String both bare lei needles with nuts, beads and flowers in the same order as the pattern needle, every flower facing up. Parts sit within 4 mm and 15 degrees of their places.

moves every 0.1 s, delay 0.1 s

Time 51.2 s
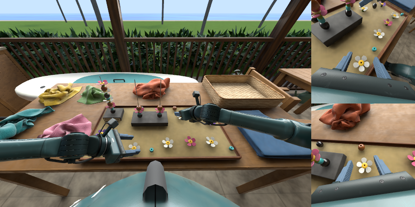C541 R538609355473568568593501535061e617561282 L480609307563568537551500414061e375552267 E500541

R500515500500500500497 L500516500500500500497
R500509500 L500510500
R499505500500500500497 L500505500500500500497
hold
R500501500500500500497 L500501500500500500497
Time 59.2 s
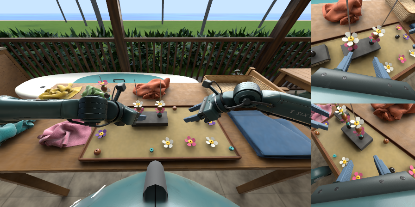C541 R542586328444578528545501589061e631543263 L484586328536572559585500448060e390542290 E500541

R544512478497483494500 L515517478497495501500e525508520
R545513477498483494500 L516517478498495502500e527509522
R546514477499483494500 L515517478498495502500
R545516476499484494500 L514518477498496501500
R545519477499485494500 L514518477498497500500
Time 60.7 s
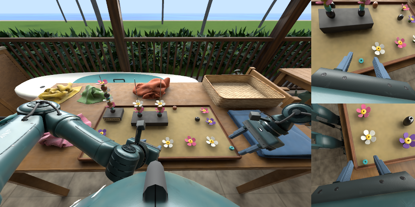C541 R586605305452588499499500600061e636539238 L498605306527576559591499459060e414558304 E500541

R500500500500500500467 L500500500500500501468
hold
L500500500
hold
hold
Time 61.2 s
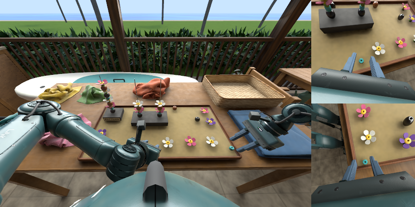C541 R586605305452588499499500600030e636539238 L498605306527576559591499459031e415558304 E500541

L500500500
R500502500 L500502500
R500510501 L500510500
R500519501 L500519500e498507497
R499520501 L500520501e499507497
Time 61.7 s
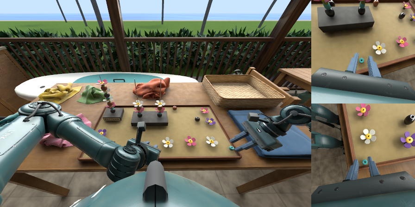C541 R586610306452588499499501600028e636540239 L498609306527576559591499459028e414560303 E500541

R499515500 L500515500
R500509500 L500510500499500500500
R501505500 L500505500
hold
hold
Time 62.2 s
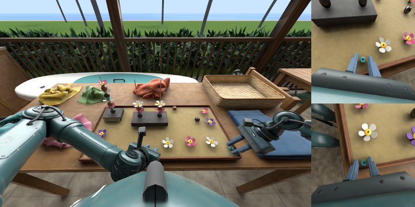C541 R586615306452588499499500600028e636540241 L498614306527577558591499459028e414563302 E500541

L500500500
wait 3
R500500500500500500497 L500500500500500500497
hold
R500500500500500500497 L500500500500500500497
hold
R500500500500500500497 L500500500500500500497
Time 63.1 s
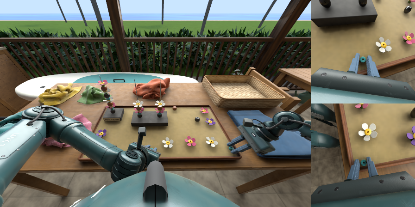C541 R586615306452588499499500600022e636540241 L498614306527577558591499459022e414563302 E500541

hold
R500500500500500500497 L500500500500500500497
hold
R500500500500500500497
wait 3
L500499500
R499498500 L500498500
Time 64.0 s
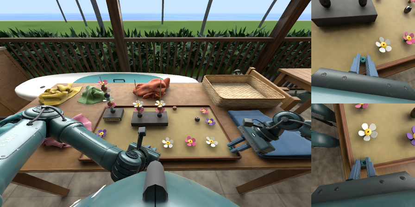C541 R586615306452588499499500600017e636540241 L498614306527577558591499459018e414563302 E500541

R499495500 L500496500501500499500
R499491501 L500494501
R496484503 L499488503500501500500
R490474505 L499480505
R484466509501502500500 L497473508500502500500
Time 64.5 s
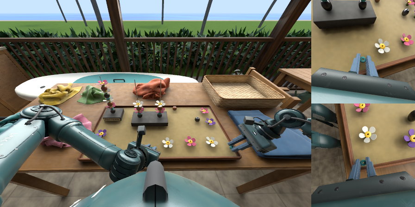C541 R584609307452588499499500600017e636540241 L498610307527576558591499459018e413560303 E500541

R477461512501505500500 L496468511500502500500e489473502
R472459515500508500500 L495465514500503500500
R470459517499510500500 L495464514500503500500
R469460518500512500500 L494465515500503500500
R468462518500513500500 L494465516500504500500
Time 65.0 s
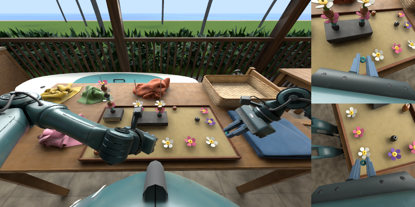C541 R572589313453588505511500599017e635540248 L495593313530576557589499455018e406546302 E500541

R467463518500514500500e495496530 L494465516500504500500e483473492
R466464519500514500500e492493534 L494465517500504500500e485473490
R466465520500515500500 L494466517500504500500
R465466520500516501500 L494466518500504500500
R464467521500516501500 L494467518501504500500
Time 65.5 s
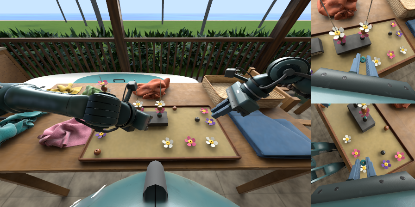C541 R554570323456588516535500593017e630538266 L492575321534577555586499448018e398534297 E500541

R463468521500516500500 L493467519501505500500
R462470521500515500500e474480541 L492468520500504500500
R461471522501515500500 L492468521500504500500
R460474523501515500500 L492469522500504500500e494488493
R459477523500514501500 L491470523500504500500e495490494
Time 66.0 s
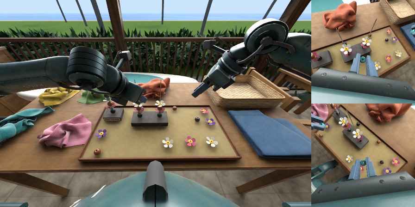C541 R535554334462588528559500580017e616528287 L488558332538576552581500442018e393527292 E500541

R458480524500512501500 L490473525500503500500e497492496
R457483524500511500500 L489476528500502500500e499495498
R459488522500509500500 L489481528501502500500e500496499
R464494519501506500500 L490489525501502500500
R474498515501504500500 L492496520
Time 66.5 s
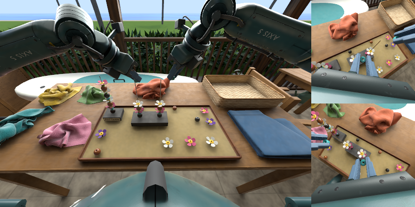C541 R513545346468588534574501567017e595519302 L483545345540576551578500438018e393524291 E500541

R482502511 L495501514
R489504507 L497503508500500500500
R495504503 L499503504
L500502501
R500501500
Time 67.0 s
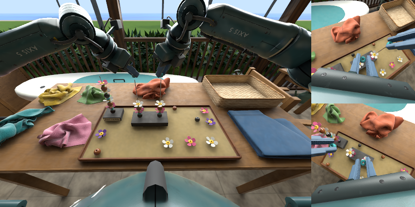C541 R506546350469588536576500565017e589519304 L481546351541576550578500437018e393526292 E500541

hold
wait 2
R500501499 L500501500
R500503499 L500504500
R501505499 L499506500
R501506499 L499506500
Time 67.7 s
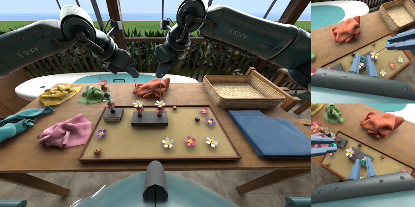C541 R506547350469588536576500565017e590520304 L481547351541576551578500437018e393526291 E500541

R501506500 L500506499
R500506500 L501506499
R500505500 L500505500
hold
hold
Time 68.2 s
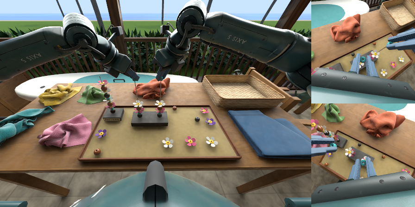C541 R506550350469588536576500565017e590521304 L481550350541576550578500437018e392527291 E500541

hold
R500507500500500501500 L500504500
R500516500 L500510500
R500526500502500502500 L500517500500500499500
R500530500504500503500 L500521500501500498500
R500526500507500505500 L500526500503500497500
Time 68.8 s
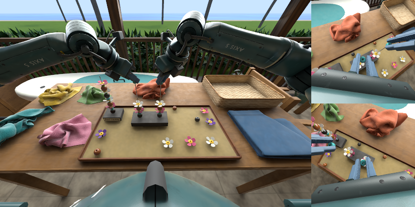C541 R506558350467587537576501565017e593526304 L481555350541576551578500437018e391531291 E500541

R500519500509500507500 L500529499504500497500
R500515500510500509500 L500531499503500497500
R500515500509500509500 L500531500503500498500
R500520499508500508500 L500531500
R500526499507500506500 L500530500e497511497
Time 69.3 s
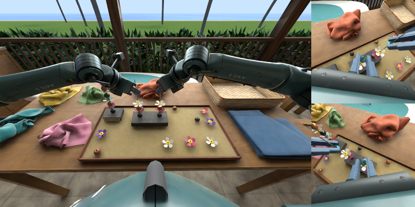C541 R506568350456575550576501565017e602536300 L481570350545571555578500437018e388540288 E500541

R501530500 L500526500
R500529500 L500521500
R500522500 L500514499500500499500
R500514500 L500508500
L500504500500500500497
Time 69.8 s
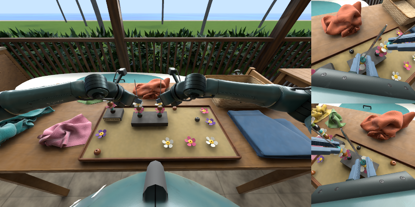C541 R506581350453571553576501565017e603544299 L481581350545570555578499437018e388544287 E500541

hold
R500500500
hold
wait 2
R500500500500500500523 L500500500500500500523
hold
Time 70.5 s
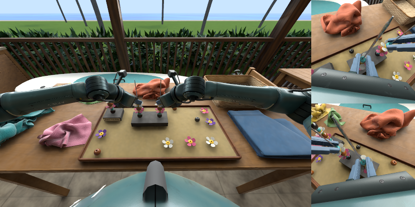C541 R506582350453571553576501565023e603544299 L481582350545570555578500437022e388544288 E500541

hold
hold
hold
hold
R501499498 L499497498
R504498496 L496492496
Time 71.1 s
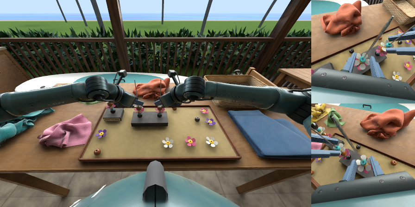C541 R506582349453571553576501565040e603544299 L481582350545570555578499437040e388544287 E500541

R508497494 L494483493
R513497491e512495491 L493475490498499501500
R519498491e518496486 L495466492495497504500
R525501493501500501500e522498481 L501459497492495507500
R528505496 L508459507489494508500e527466524
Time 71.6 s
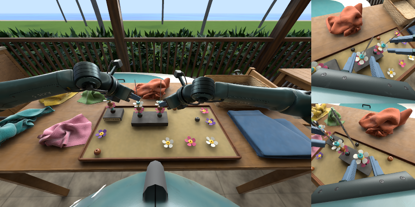C541 R514581346453570554576501565040e611543293 L478567347539576552580500440040e388536288 E500541

R529508498 L514468517487493509500
R529508500 L517479526487493509500
R529510501 L517493530486493509500
R528511502 L513505530486493509500
R528511503501500500500 L508515528486492508500
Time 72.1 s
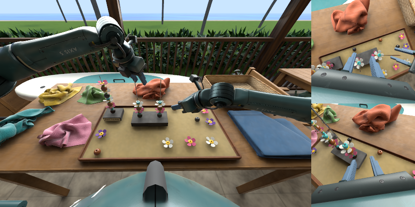C541 R529585345453570554576501565040e621544282 L486559359520591535587499451040e410524303 E500541

R528511503501500501500 L503523525486492508500
R528512503 L499529520486493507500
R527513503 L495532515486493507500
R526513503 L492534512486492506500
R526513503 L491537508486492506500
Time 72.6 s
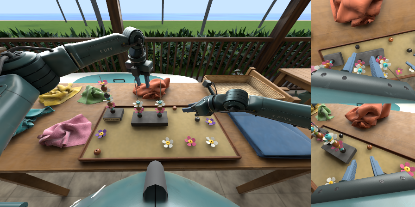C541 R543592347452569555576501565040e628545271 L485574369505599511593499463040e429528310 E500541

R527514504501500500500 L490539506486493506500
R526515503 L490543504486493505500
R525517502 L490547502486493505500
R522517502 L492546501489494504500
R517516502 L494540500493496502500
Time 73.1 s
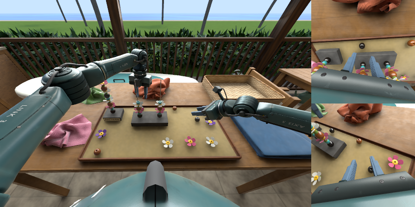C541 R556600349452568555576501565040e631546264 L480596370496599486597500475040e445540312 E500541

R511513501 L496530500
R506511500 L498521500
R503507500 L499513501
R500504500e500496502 L500507501
Re500498501 L500503500
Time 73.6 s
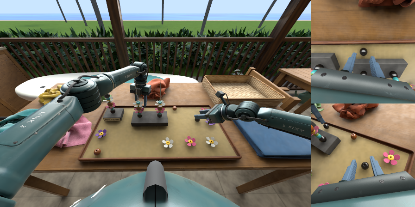C541 R559605349452568555576501565040e631546263 L479607370496599484597500476040e448545312 E500541

hold
R500501500
hold
hold
R500510500500499501497 L500510499500500501497
R500519499 L500519498
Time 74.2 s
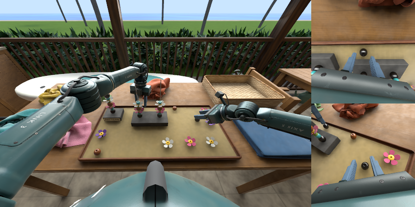C541 R559605349452568556576501565040e631547264 L479607370496599484597500476040e448546312 E500541

R500521500500500500497 L501521499499500500497
R500515500 L500515500
R501509500500500500497 L500509500500500500497
R501506500 L499505500
R500502500500500500497 L500502500501500500497
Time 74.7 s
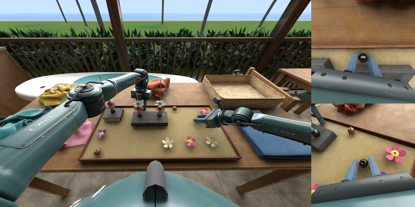C541 R559613349451568555576501565032e630549265 L479615370496598483597500476032e450550311 E500541

hold
R499499500500500500497 L500500500500500500497
hold
hold
hold
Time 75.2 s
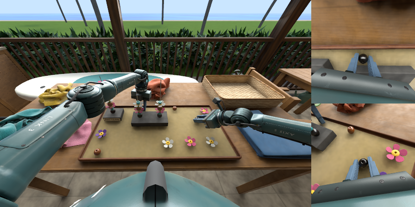C541 R559613349451568555576501565027e630549265 L479616369496599483597500476027e450550311 E500541

R500499500 L500499501
R500498500 L500497501
R499493500 L500493500500501500500
R497487500 L500488499
R492477500 L499478499500502500500
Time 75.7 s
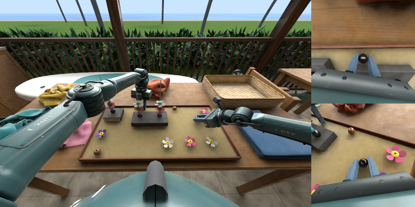C541 R559610349451568555575501566027e630548265 L479613370495599484597500476027e449548312 E500541

R487468500 L500469499500504500500
R481459500e499487506 L500459498500506500500
R477453501 L499454497500507500500
R474451501 L499451496500508500500
R473451500 L499451495499508500500
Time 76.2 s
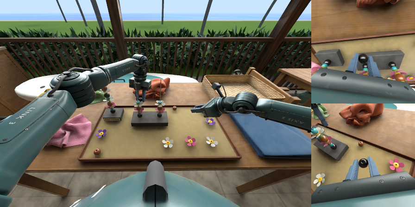C541 R549589349451568555575501566027e629543268 L479592368494599485594501466027e443537312 E500541

R472451501 L500450493499509500500
R471452501 L500451492500510500500
R470453501 L499451491500510500500
R469454501e485482524 L499452490499509500500
R468455501e481478526 L500452488499509500500e498469492
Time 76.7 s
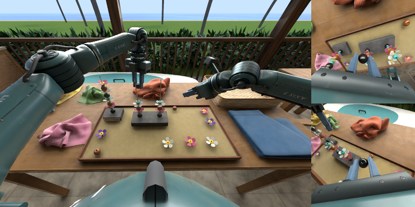C541 R534564349451568555575501566027e623535279 L479566364491599485587500450027e441524311 E500541

R465457501e477477527 L501453485500509500500e497462490
R461460501 L501454481500508500500e494459487
R459465501 L501459478500507500500e493462485
R461474502 L500472475500505500500e487469486
R465485501 L500488475499503500500e483478487
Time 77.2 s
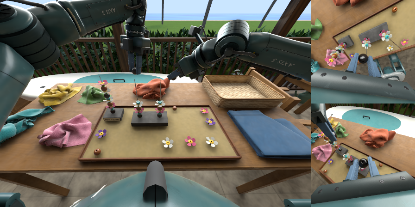C541 R514545350451568555575501566027e609524293 L479545354489599487579501439027e438505304 E500541

R474495501 L500502482499502500500
R483502501 L500509491
R491505501 L500509497
R496503501 L501505499
R499501500 L500502500
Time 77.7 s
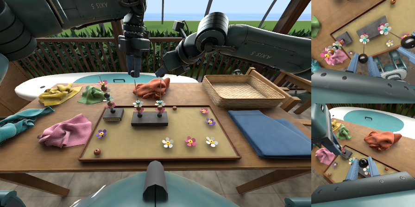C541 R506545350451568555575501566027e602523298 L479547349489598487578500437027e433503303 E500541

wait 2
L500500500
R500501500
R500503500 L500502500
R500505500 L500505500
R500506500 L500506500
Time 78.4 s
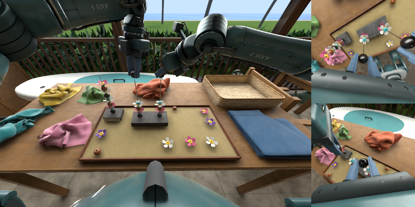C541 R506546350451568555575501566027e602523298 L479548349489598487578500437027e433504303 E500541

R500506500 L500506500
R500506500 L500506500
R500506500 L500506500
L500504500
hold
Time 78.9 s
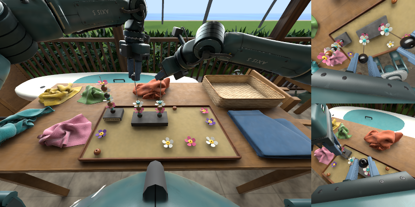C541 R505549350451568555575501566027e602525298 L479551349489598487578500437027e432505303 E500541

hold
R500502500 L500507500
R500504500 L500514500
R500507500 L500517501503500498500
R500508500 L500513500506500495500
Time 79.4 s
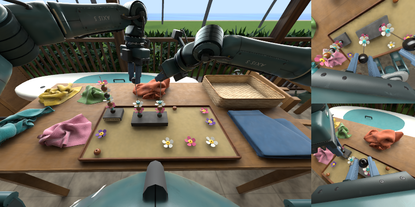C541 R505551350451568555575501566027e603525298 L479556349490599488578501437028e430506304 E500541

R500510500 L500509500508500493500
R500512500 L501505500509500492500
R500513500 L501504501510500491500
R500513500 L501504501511500491500
R500513500 L500504501511500491500
